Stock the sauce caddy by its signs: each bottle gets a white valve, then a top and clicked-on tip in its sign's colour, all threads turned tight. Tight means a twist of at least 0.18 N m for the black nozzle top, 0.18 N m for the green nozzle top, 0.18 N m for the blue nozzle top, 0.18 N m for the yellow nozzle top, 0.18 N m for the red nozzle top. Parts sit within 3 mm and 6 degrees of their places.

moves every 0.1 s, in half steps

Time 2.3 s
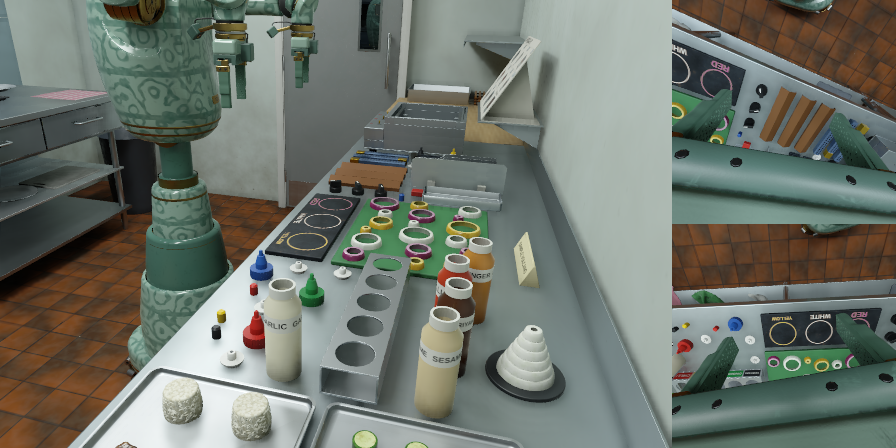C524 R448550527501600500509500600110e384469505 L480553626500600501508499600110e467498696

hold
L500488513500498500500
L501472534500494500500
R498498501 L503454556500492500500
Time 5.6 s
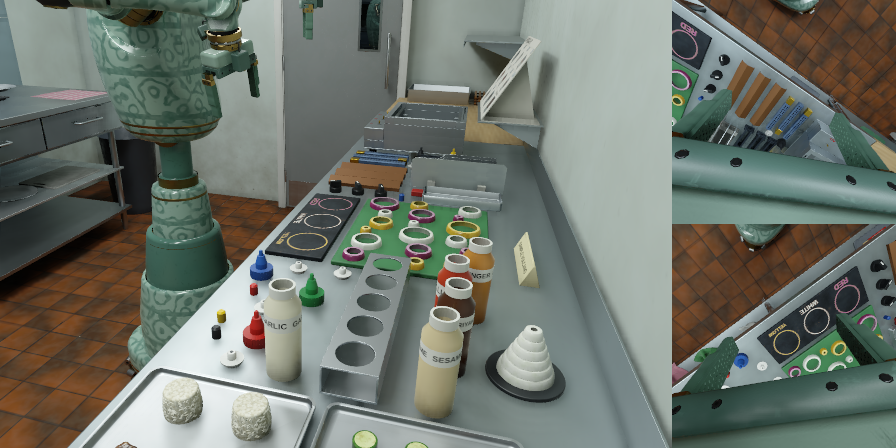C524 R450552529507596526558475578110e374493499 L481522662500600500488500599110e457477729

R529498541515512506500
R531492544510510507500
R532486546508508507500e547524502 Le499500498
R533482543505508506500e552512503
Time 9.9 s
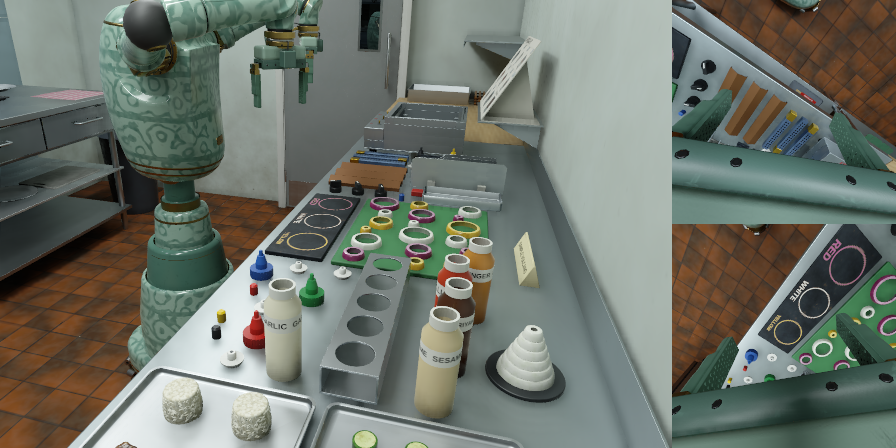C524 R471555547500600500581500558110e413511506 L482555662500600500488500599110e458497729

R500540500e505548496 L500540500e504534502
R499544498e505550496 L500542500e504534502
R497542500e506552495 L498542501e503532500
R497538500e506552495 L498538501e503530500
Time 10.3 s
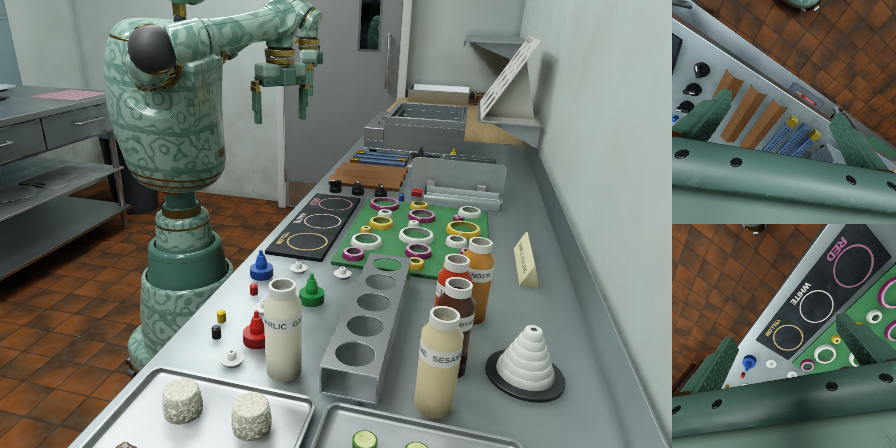C524 R471564547500600500581500558110e414522505 L482564662500600500488500599110e458504730

R498528501e508544497 L497528500e500526500
R498518501e506532498 L497516500e499514498
R497506500e503516498 Le497502500
R497498500499500498500
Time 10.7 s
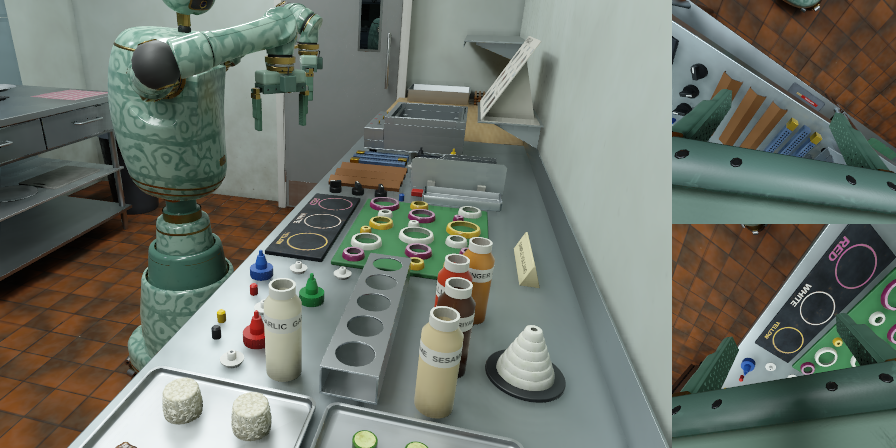C524 R471567547500600500581500558110e415529505 L482567662500600500488500599110e458507730

hold
hold
hold
hold
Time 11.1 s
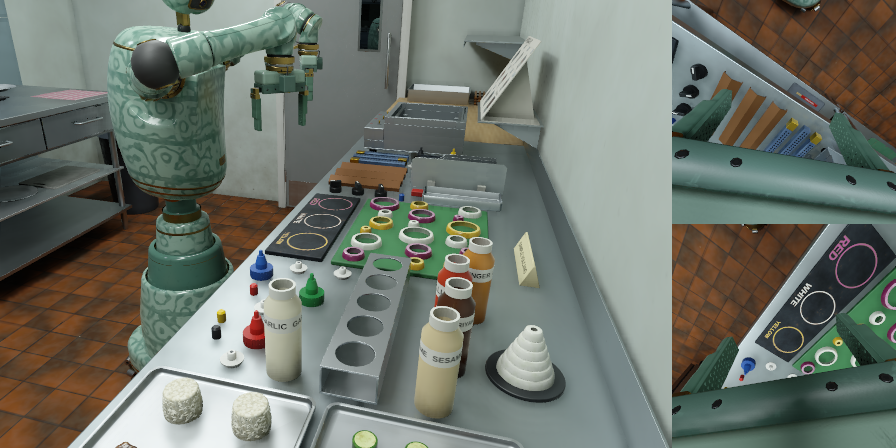C524 R471567547500600500582500558110e414529505 L482567662500600500488500599110e458507730

B501497500
B502493499
B502487498
B503482497
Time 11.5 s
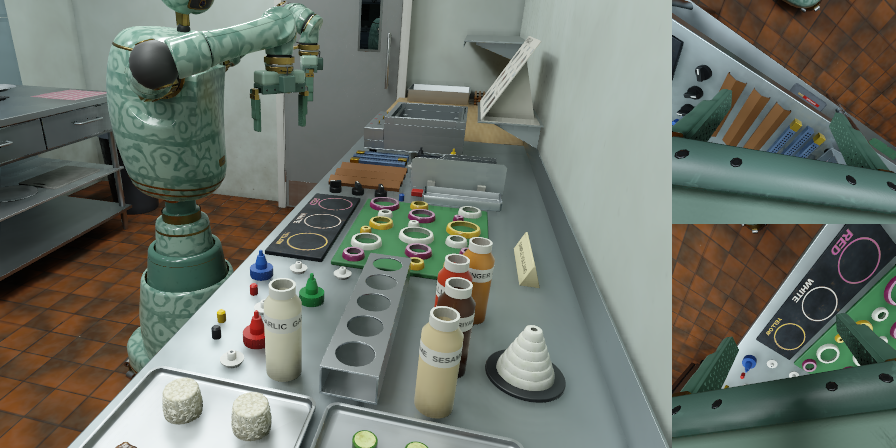C524 R471567543500600500582500558110e414529502 L482567658500600500488500599110e459507727

B505477497
B506472497
B507467496
B507463495
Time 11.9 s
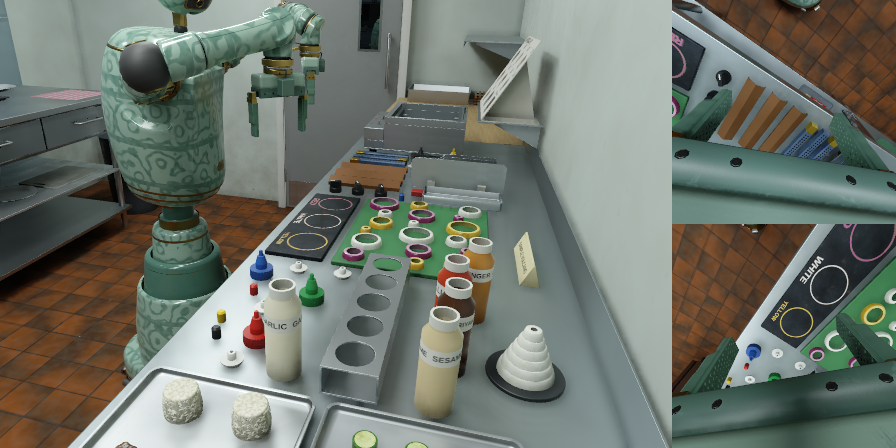C524 R471567530500600500582500557110e414529490 L484567644500600500489500599110e461507714

B508459494
B509455494
B510451494
B511447493
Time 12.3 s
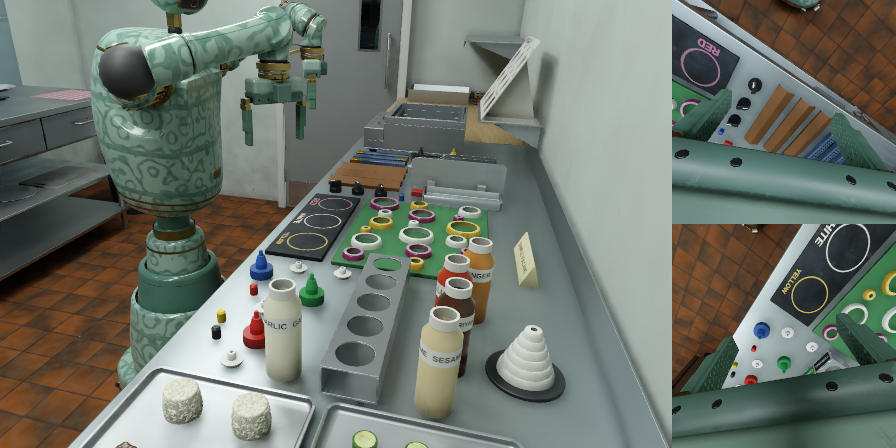C524 R472567508500600500583500555110e414529470 L486567622500600500491500600110e465507694

B511444492
B512441492
B512438492
B513436492
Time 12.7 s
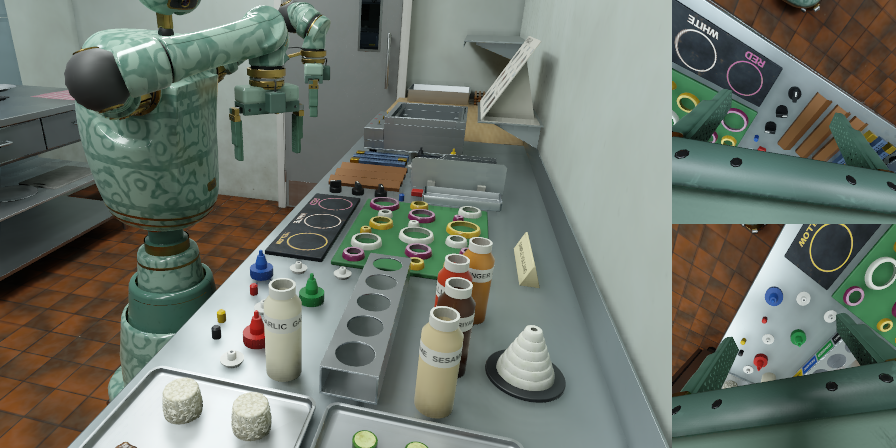C524 R471567480500600500585500553110e413529444 L489567594500600500493500600110e469507666

B513435491
B513434491
B513433491
B513432491
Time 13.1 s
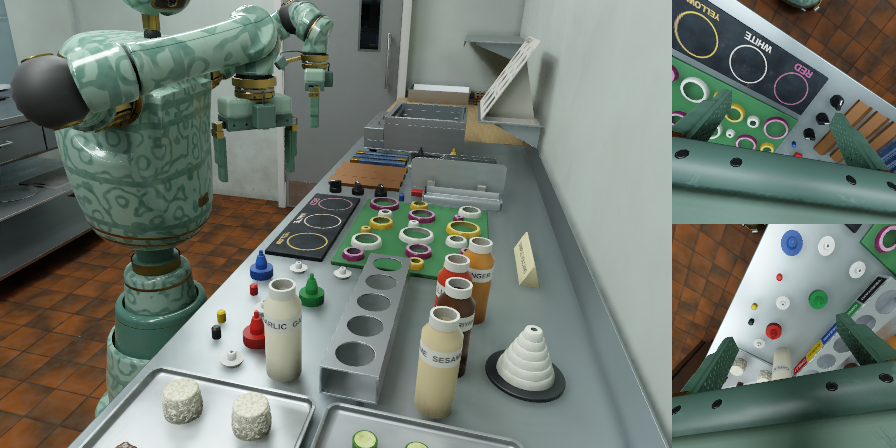C524 R470567449500600500586500551110e411529415 L490567562500600500496500600110e472507636

B514431491
B514433491
B514432491
B513432491
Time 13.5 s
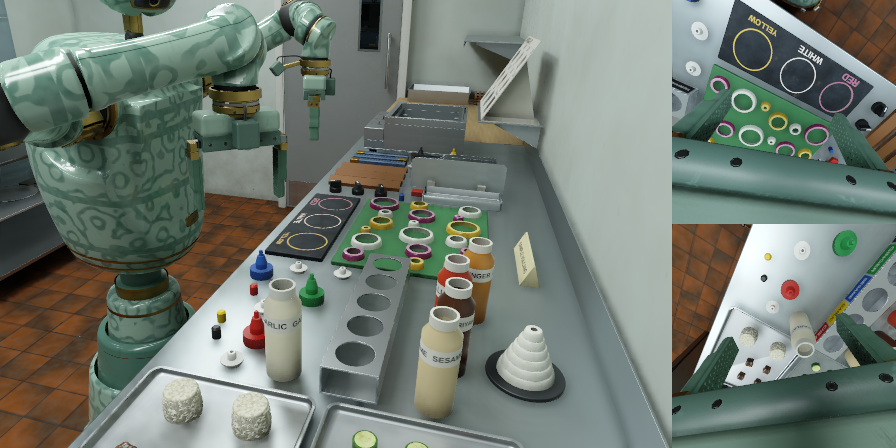C524 R468567417500600500587500549110e408529385 L492567530500600500499500600110e476507603

B513434491
B512436491
B512439492
B512441493
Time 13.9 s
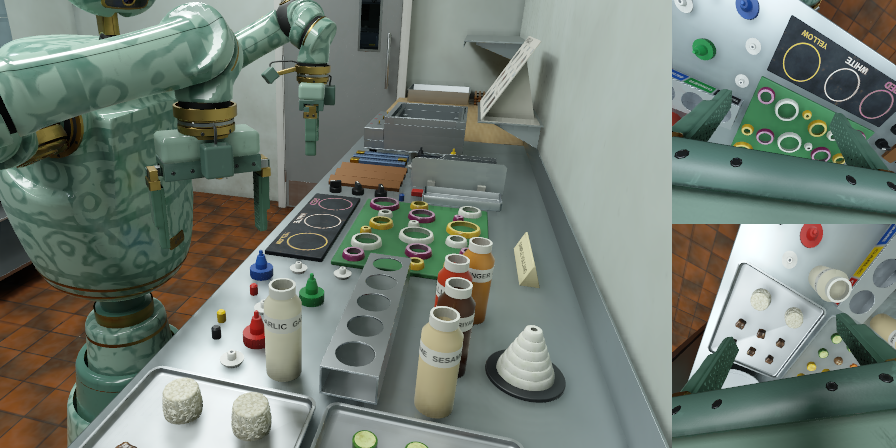C524 R466567387500600500589500546110e404529356 L492567500500600500501500600110e478507573

B512444493
B511446493
B510450493
B509453493
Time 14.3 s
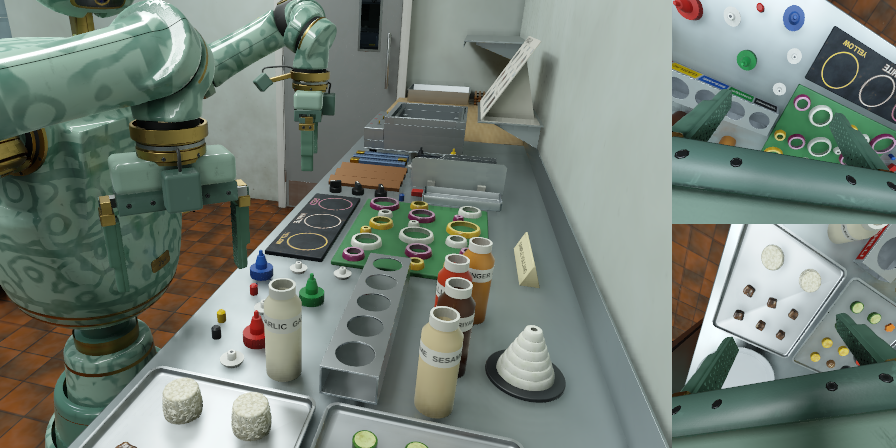C524 R463567363500600500589500545110e401529333 L491567474500600500503500600110e479507548

B508458494
B507462495
B507466496
B506471496
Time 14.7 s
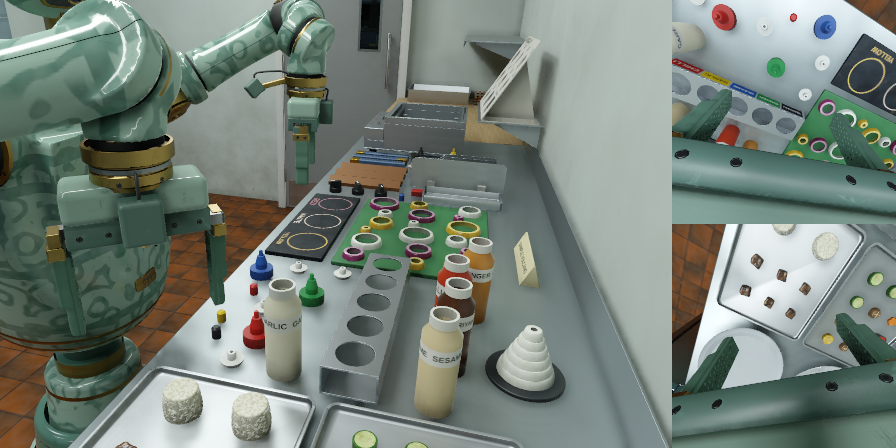C524 R461567346500600500590500543110e398529316 L491567457500600500505500600110e479507530

B505476497
B504481497
B503486498
B502491499
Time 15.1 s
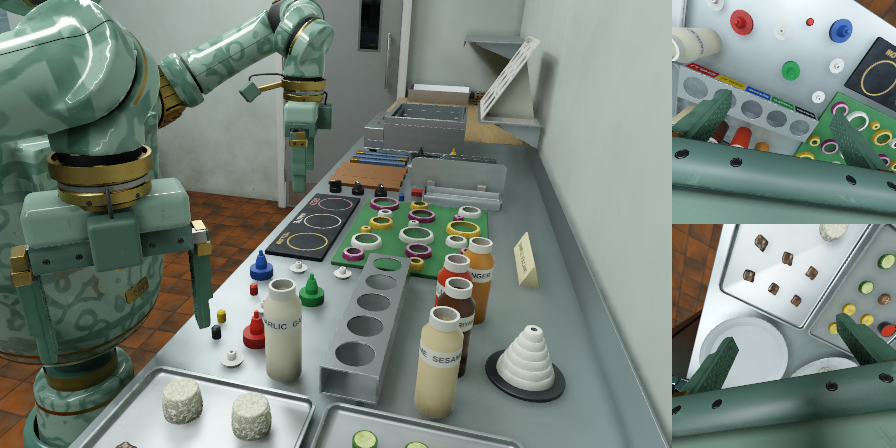C524 R459567338500600500590500543110e397529307 L490567449500600500505500600110e479507520

hold
hold
hold
L519506485499502496500
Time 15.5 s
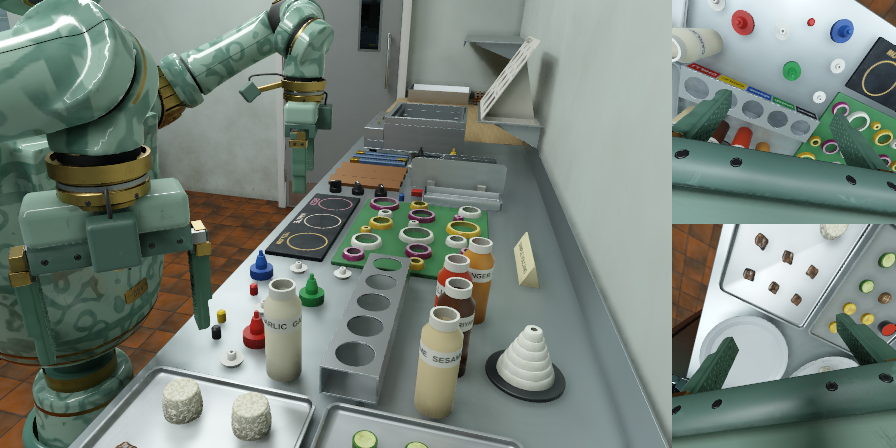C524 R460567338500600500590500543110e397529306 L491567448500600500506500600110e479507519

L544512466498504491500
L567518449500508487500
L581522441498510484500
L585524437497510482500
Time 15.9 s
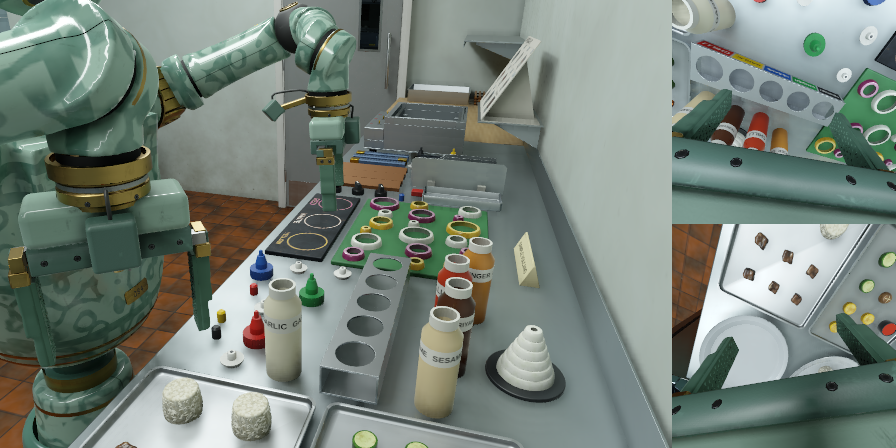C524 R460567337500600500590500543110e397529306 L506571438509600499511500599110e484511510

L587524433495508481460
L589524432495508481460
L589524432495510481469
L587524433495510481500
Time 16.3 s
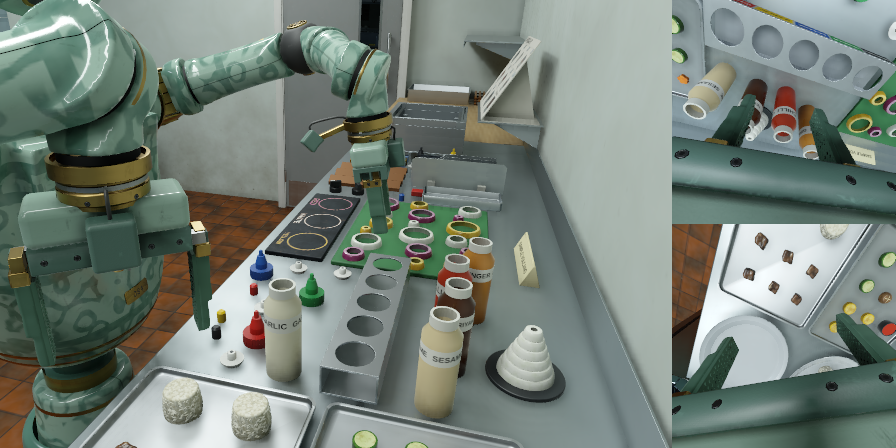C524 R460567337500600500590500543110e397529306 L524577424521598496518500598062e488519495

L587524433495510481500
L587522433494510479500
L584522436495510481500
L570518447495508484500
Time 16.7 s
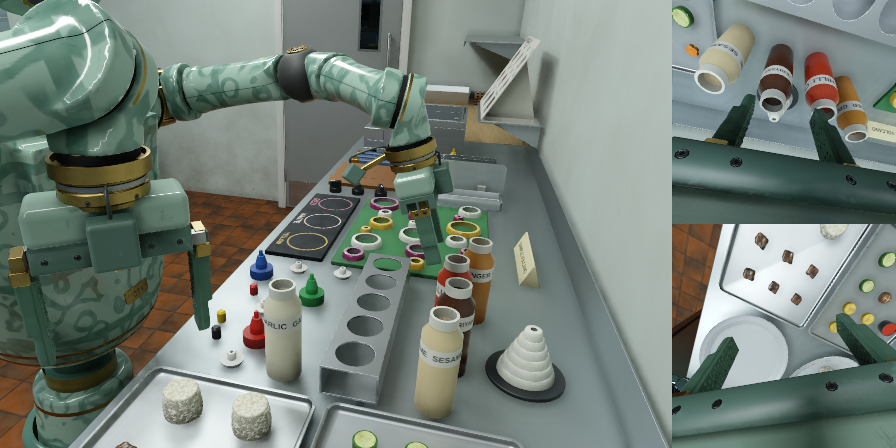C524 R460567337500600500590500543110e397529306 L542582411532594492524500597062e488529479

L551512461496506488500
L527504479
L510500493498500494500
hold
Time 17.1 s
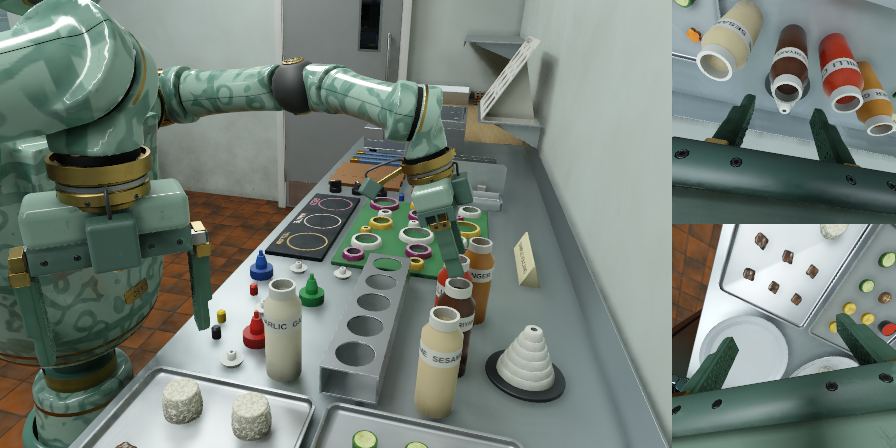C524 R460567337500600500590500543110e397529306 L547583407536593490526500597062e486533471

L500498500499500498500
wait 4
L498498501
hold
hold
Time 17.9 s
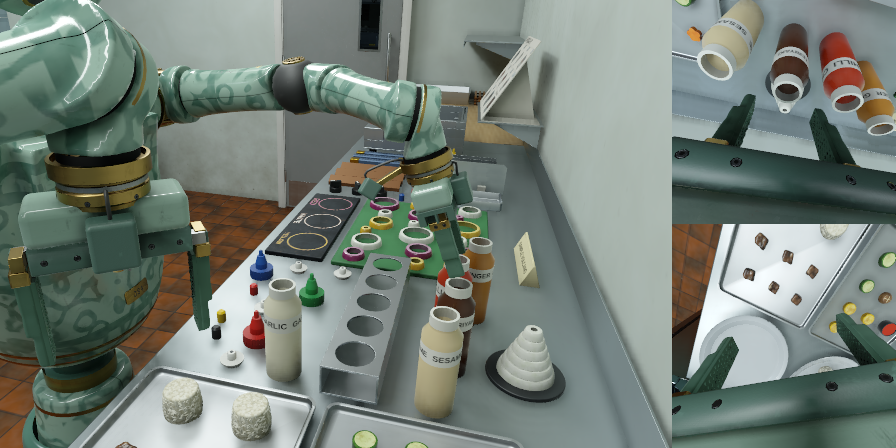C524 R460567337500600500590500543110e397529306 L547583407536593490526500597062e486533472

L504520502
L508540504
L510550503
L509542498
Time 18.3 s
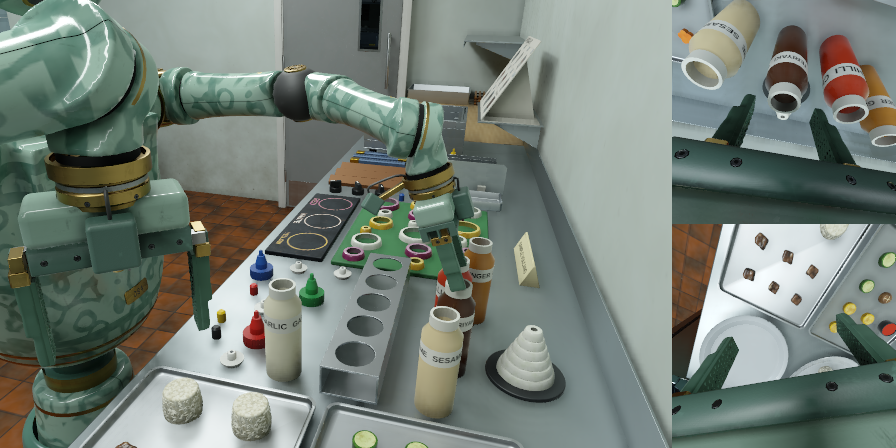C524 R460567337500600500590500543110e397529306 L549589407536593490526500597062e487537471

L503526498
L500508500
hold
L500498503500500500470
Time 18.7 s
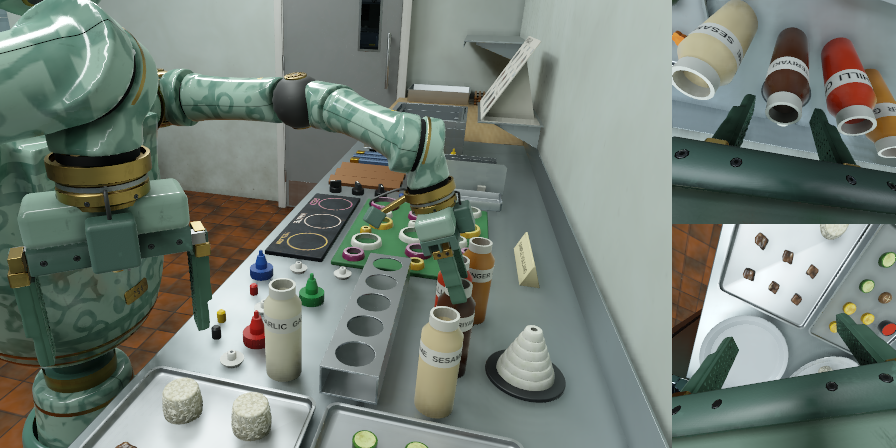C524 R460567337500600500590500543110e397529306 L550593407536593490526500597062e487539470

hold
hold
hold
hold
hold
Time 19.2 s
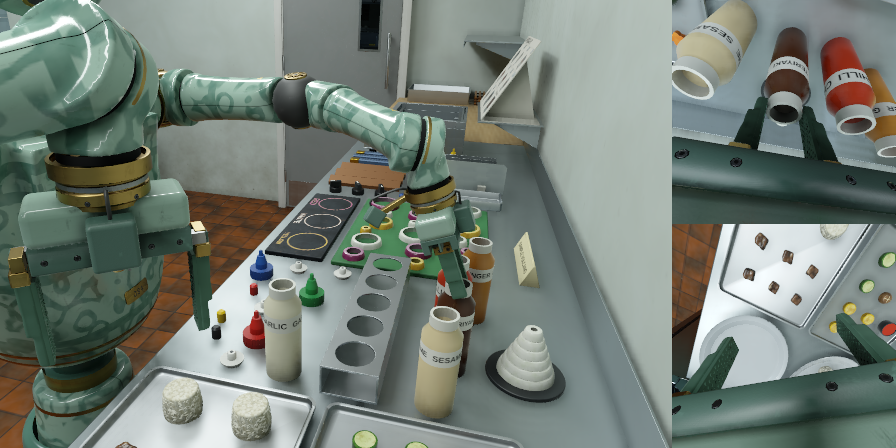C524 R460567337500600500590500543110e397529306 L550593407536593490526500597037e487539470

L500472500
L500442500
L500412500
L498392501
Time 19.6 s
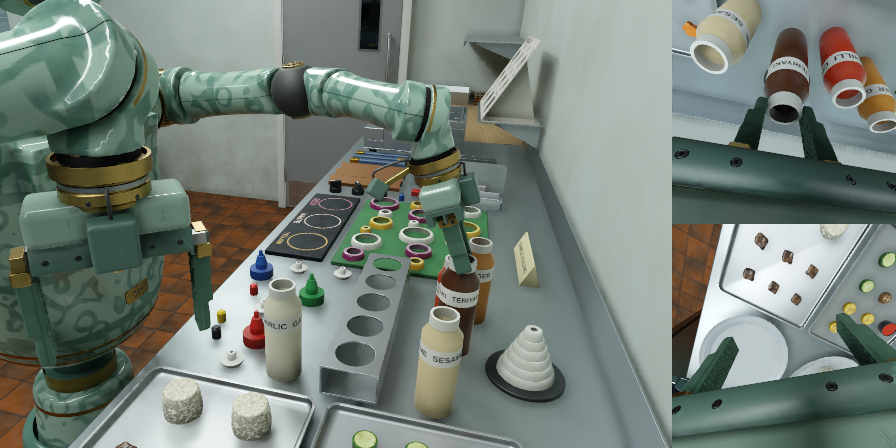C524 R460567337500600500590500543110e397529306 L550580407536593490526500597037e486534470

L497386502
L496388505e481444482
L492394519e486440501
L484402538
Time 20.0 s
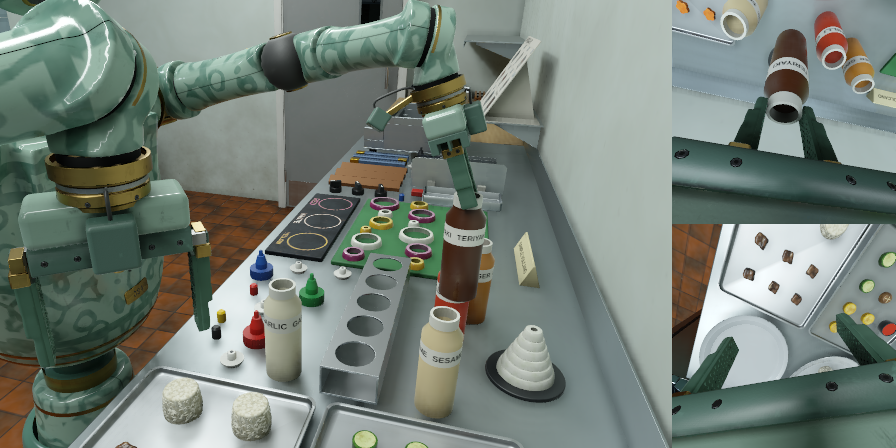C524 R460568337500600500590500543110e397529306 L548557409536593490526500597037e483523468

L474430568
L466458591
L461490603
L458512603
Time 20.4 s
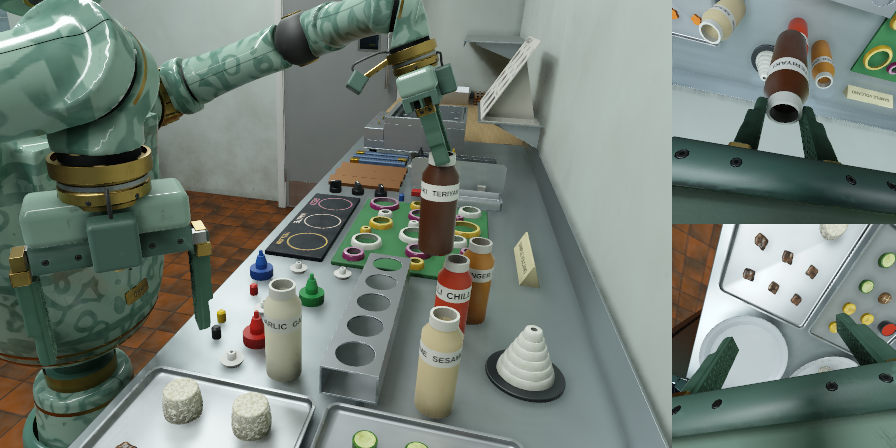C524 R460567338500600500590500543110e397529306 L541551428537592490526501597037e486514491

L458524600501500502500
L458526603
L458526603
L459526602
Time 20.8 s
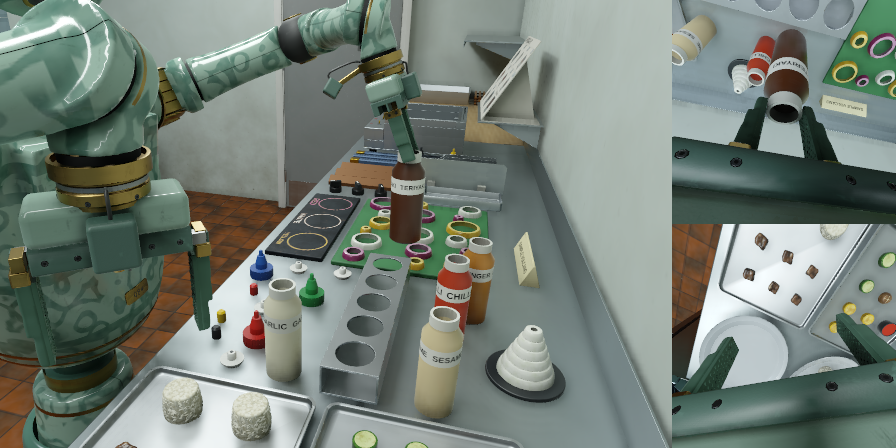C524 R460567337500600500590500543110e397529306 L533556449536593490526500597037e484516516

L458530600
L460536596
L466554581
L475570559
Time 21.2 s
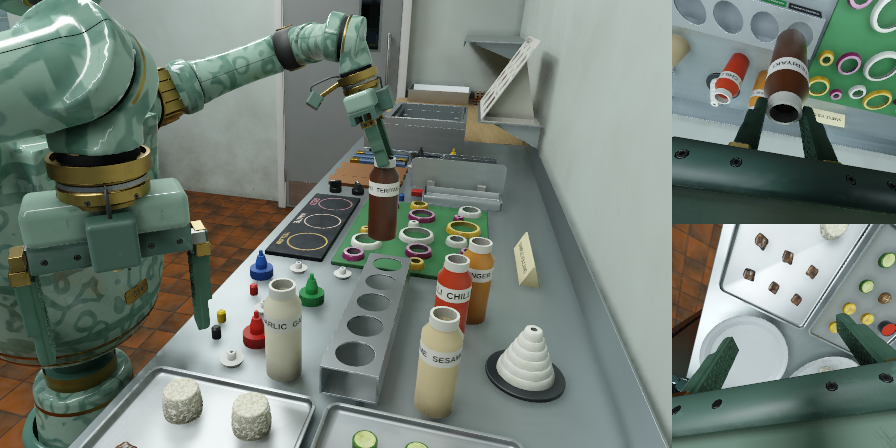C524 R459567338500600500590500543110e397529306 L525566467536593490526500597037e478522536

L483572533
L491556514
L495530504
hold
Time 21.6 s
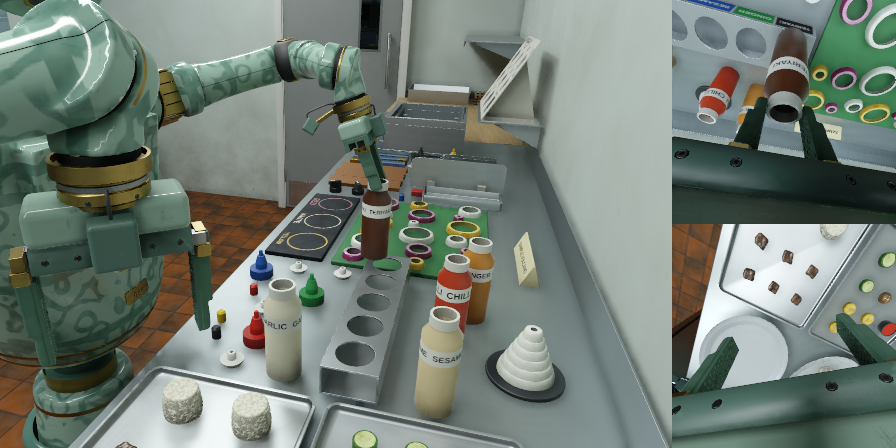C524 R460567337500600500590500543110e397529306 L524576470536593490526500597037e477528541

hold
hold
L512500496
L527502492
L531504491
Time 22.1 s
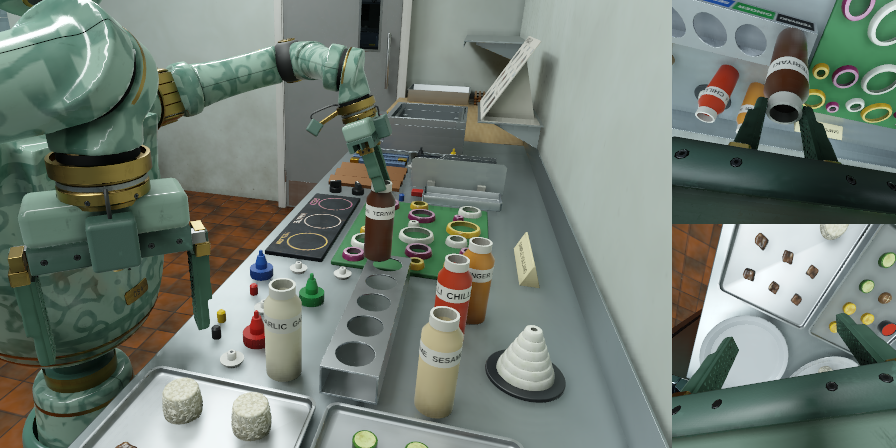C524 R460567337500600500590500543110e397529306 L527577469536593490526500597037e478529540

L525502493
L513508497
L503514498
L497520500
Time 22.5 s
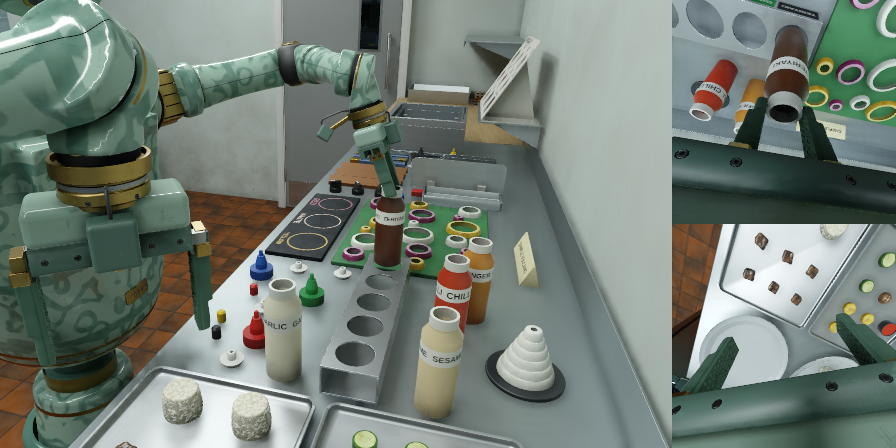C524 R460567337500600500590500543110e397529306 L531579468536593490526500597037e479530538

L497518500
L498510501
hold
hold
hold
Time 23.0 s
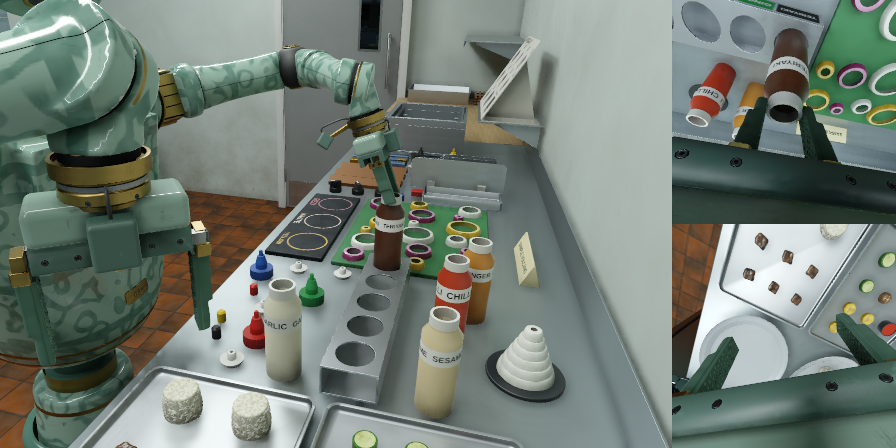C524 R460567337500600500590500543110e397529306 L531582468536593490526500597037e480532538

L497512500
L497528500
L498536501
L498534501
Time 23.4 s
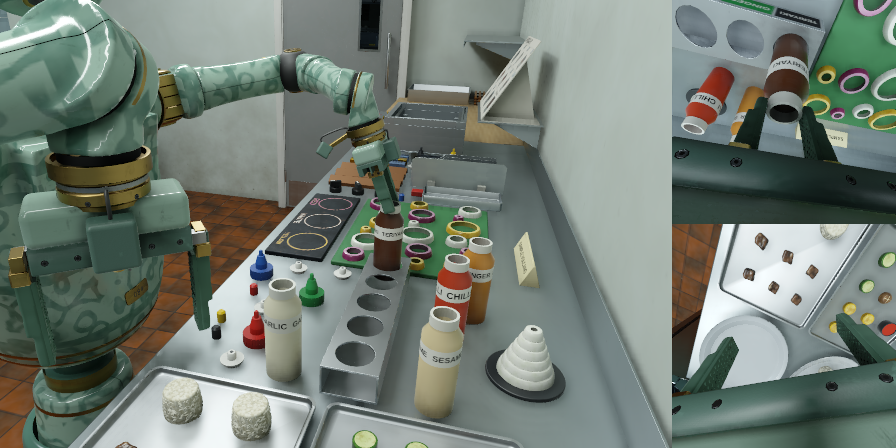C524 R460567337500600500590500543110e397529306 L531587468536593490526500597037e480534538

L498526501
L497516500
L497506500
hold
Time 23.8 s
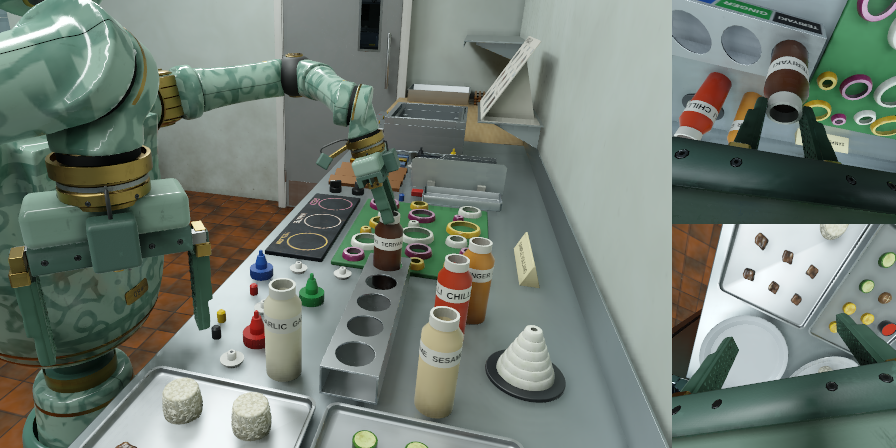C524 R460567337500600500590500543110e397529306 L530592468536593490526500597037e480536538

L498500501
hold
L498502501500500500519
hold
hold
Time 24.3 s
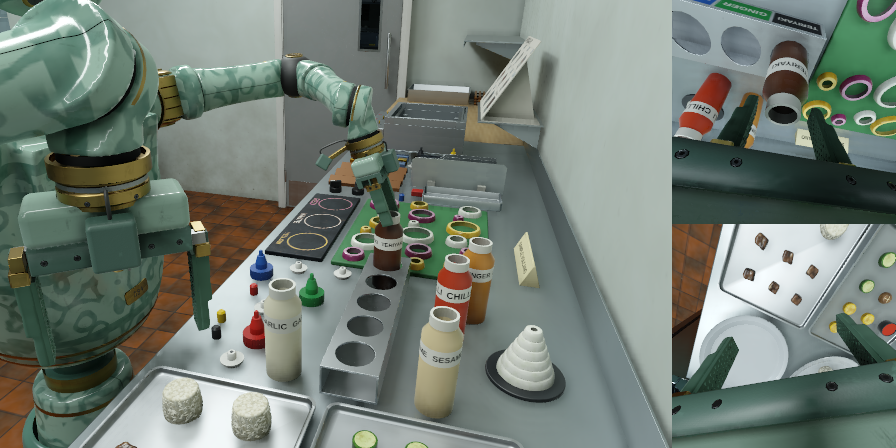C524 R460567337500600500590500543110e397529306 L530592468536593490526500597056e480536538

hold
L500494500
L500476500
L494460502501500502500
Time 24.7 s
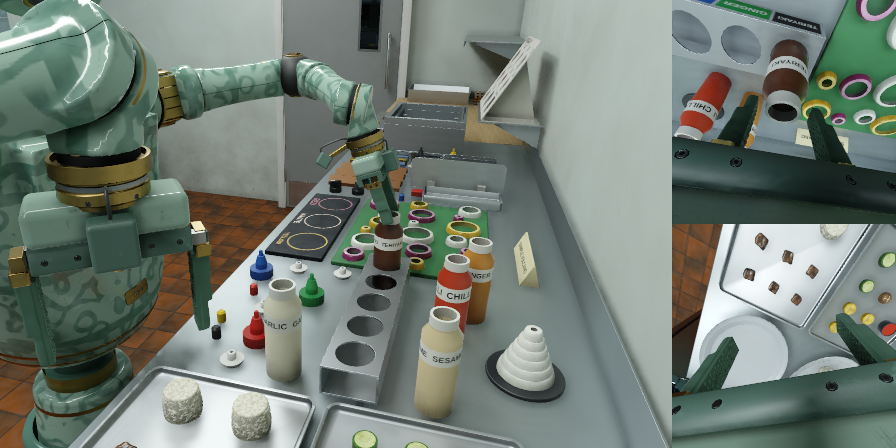C524 R460567337500600500590500543110e397529306 L531590468536593490526500597056e480535538

L471474515503500510500
L445500527505500519500
L428528538508500527500e482492526
L422546540507500530478
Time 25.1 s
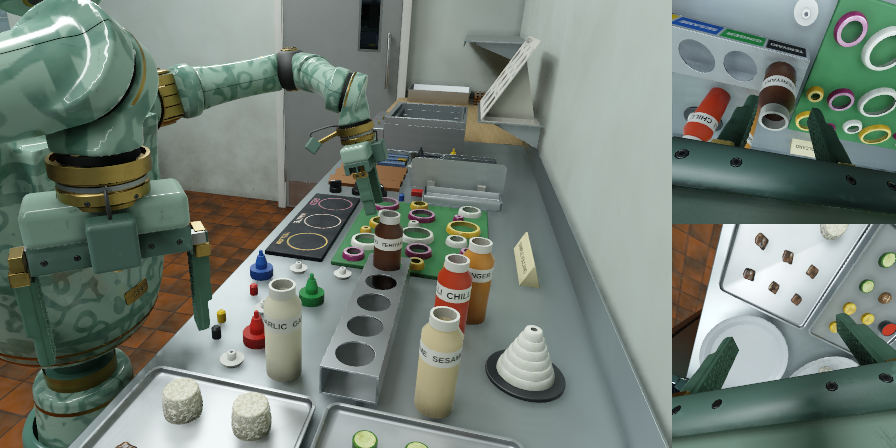C524 R460567337500600500590500543110e397529306 L521589473525597493526500597056e477533542

L431566535507500530500
L445582527508500527500
L468590514507500522500
L485588507505500516500
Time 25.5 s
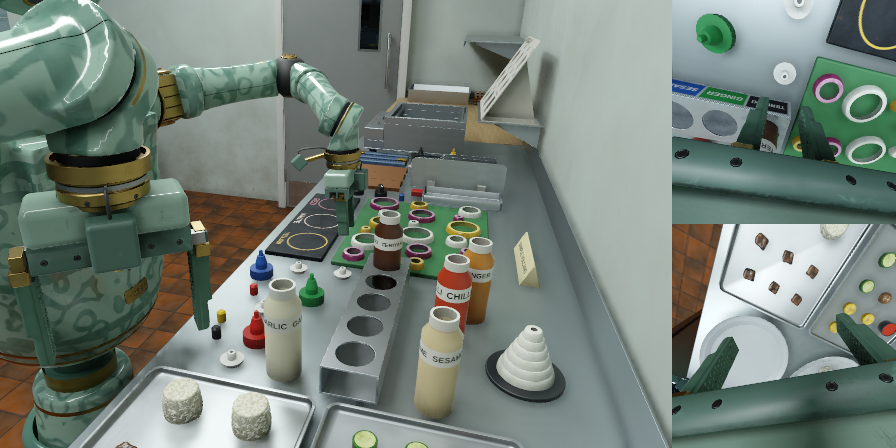C524 R460567337500600500590500543110e397529306 L510605478506600498526500597034e477538544

L492572503504500512500
L496554501
L497528500500500503500
hold
